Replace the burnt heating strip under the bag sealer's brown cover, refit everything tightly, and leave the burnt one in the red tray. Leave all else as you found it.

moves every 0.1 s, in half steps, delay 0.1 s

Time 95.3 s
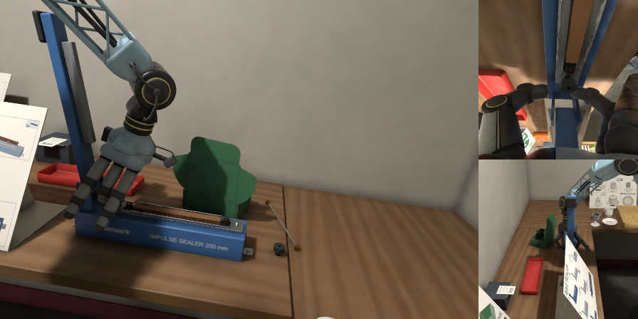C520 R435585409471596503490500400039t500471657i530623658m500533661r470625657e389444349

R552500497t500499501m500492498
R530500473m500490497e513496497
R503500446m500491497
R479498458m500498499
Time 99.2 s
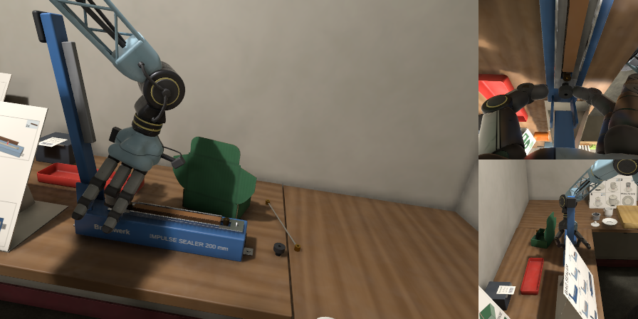C520 R440584408471596503490500401041t500471658i530623658m500535662r470625657e391445350

R502500445m500491498
R478498456m500498500
R463498489m500501500e474490487
R451500503t500502499e467496491
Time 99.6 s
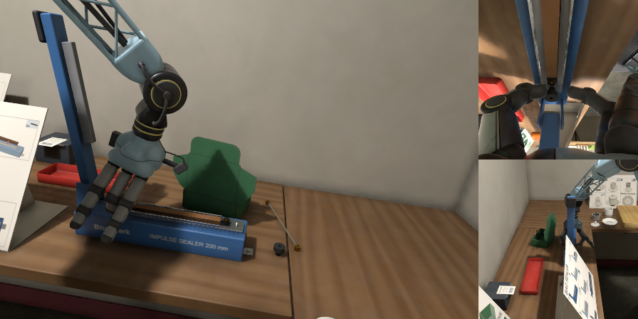C520 R440584401471596504489500401034t500468659i530623658m500525660r470625657e393442347

R454500501t500503499m500502500
R488500507t500505498
R522500518
R529500517t500505498
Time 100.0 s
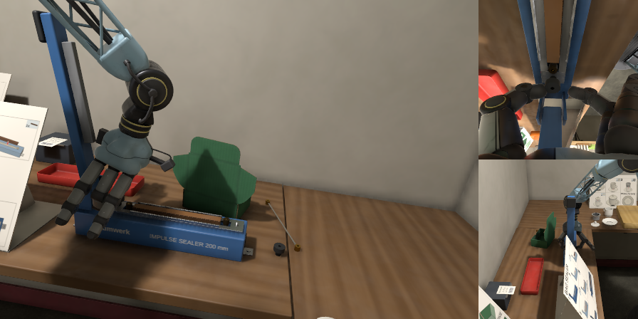C520 R435584403471596503490500401035t500469658i530623658m500527660r470625657e388442346

Rt500502499
R500500500t500500501
Rt500499501
hold
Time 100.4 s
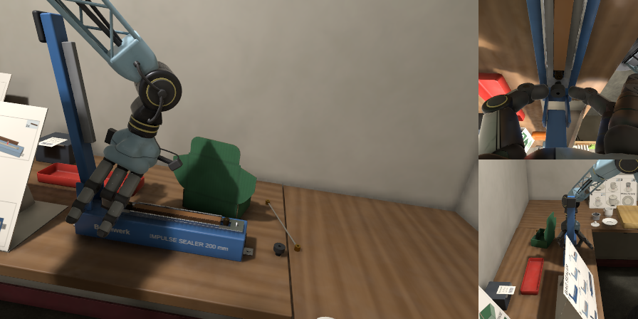C520 R438584405471596503490500401033t500472658i530623658m500528660r470625657e390443348

Rt500499500
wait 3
R488500504
R479500509
R476500522
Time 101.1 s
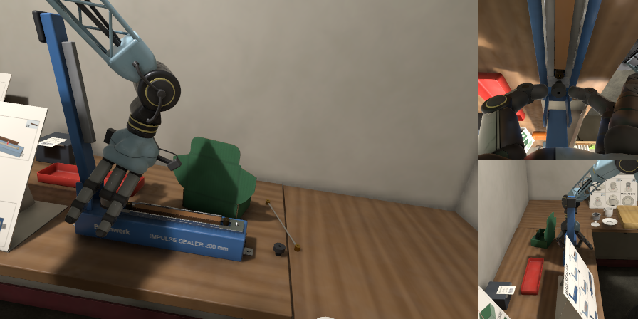C520 R436584405471596503490500401034t500470658i530623658m500528660r470625657e390443348

R487500531
R511500520
R532500502
R550500498m500495499
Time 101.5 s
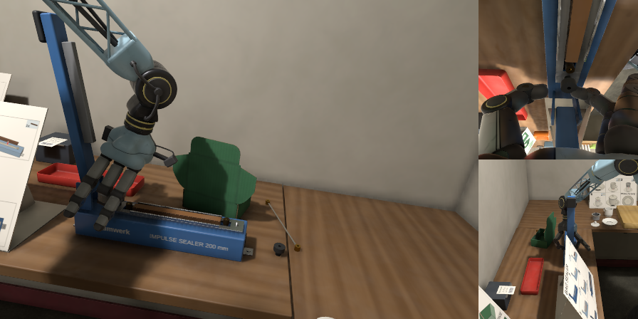C520 R435584409471596502490499401040t500470658i530623658m500533661r470625657e389445349

R551500500m500491498
R514500489m500489497e502498499
R476500473500504500500m500489497
R470498476500524500500m500493498
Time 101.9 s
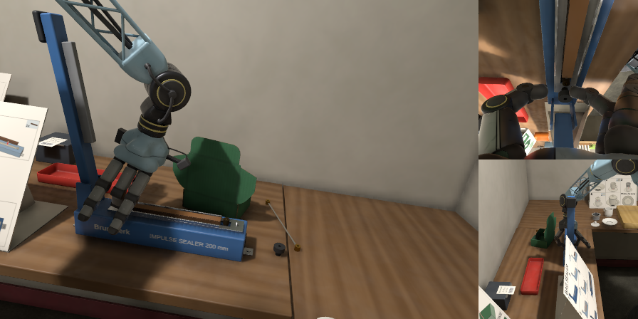C520 R440584407471596503490500401035t500470658i530623658m500528660r470625657e392445350

R487498490500548500500m500495499
R500500497499574498500m500500501
R500500500499588498500m500502501e460486479
R497500500500574500500m500503501
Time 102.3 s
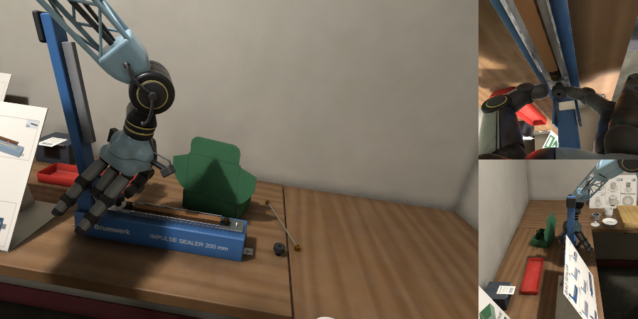C520 R438584405474596514451500413031t500470658i530623658m500524659r470625657e388441346

R498500501502550499500t500502500m500500501
R503498500502526499500t500505500
Rt500509500m500499500
R500500500t500507500
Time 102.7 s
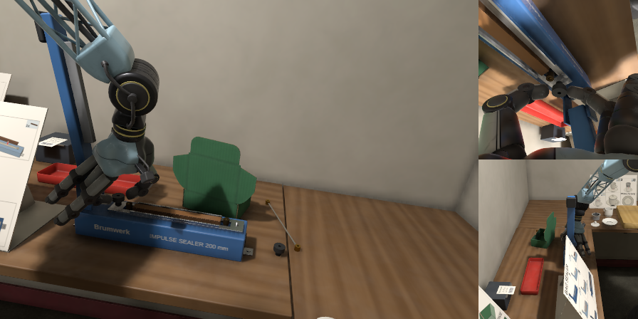C520 R438584405480595522426500433029t500473658i530623658m500525661r470625657e382439343

Rt500500499i500500499m500495498r500498501
Rt500501498i500497502m500490496r500493506
Rt500504497i500494505m500486494r500493506
Rt500505497i500493505r500492506
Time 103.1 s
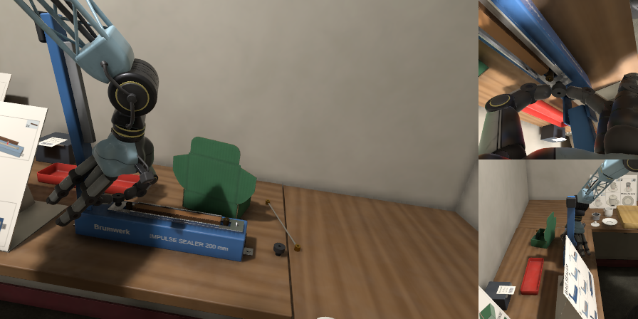C520 R437584405480596522426500433023t500476657i530618663m500523660r470621660e382439343

R501500502500496500500t500507497i500494504m500487495r500492506
R501500502500478500500i500496503r500492506
R503498500500454500500i500499500r500492505
R503498500498426501500r500492505e529516520
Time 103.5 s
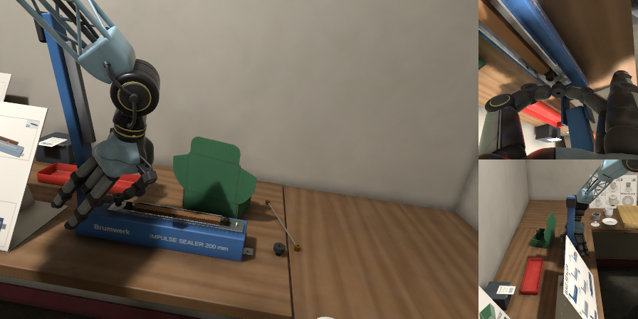C520 R437584405478596520433500426022t500477657i530607671m500522660r470612667e383440343

R501500502498404501500i500501499m500487494r500492505
R503500500500392500500r500492505
R504498502501388502500r500492504e529520526
R503498500501394502500r500493503
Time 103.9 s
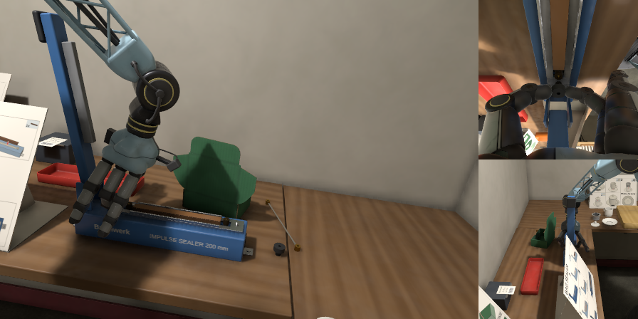C520 R437584405471596501496500400021t500477657i530604673m500521660r470602673e390443347

R503500500498406501500
R503498500500430500500r500496502
R503496500500454500500
R503494500500476500500
